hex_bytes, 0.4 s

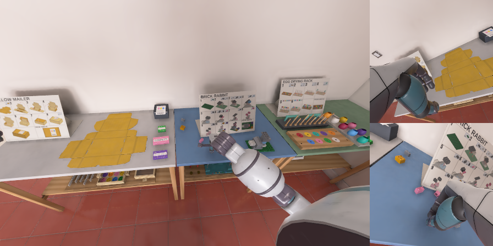R 167 669 460, 0 100 0, 17 0 99, 0, tips 21 50 154, 25 68 156, 9 54 93. L -613 318 235, 0 100 1, 32 1 -95, 36, tips 21 -30 154, 30 -86 154, 5 -87 154. Base. Camera 711, 0 69 73, 100 0 0

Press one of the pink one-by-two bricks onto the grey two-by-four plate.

7E88696D77EF7B4657FFF80380E7F880A7EA7FA8007F97B7800800800800800800B34800800800800800800800800800800800800
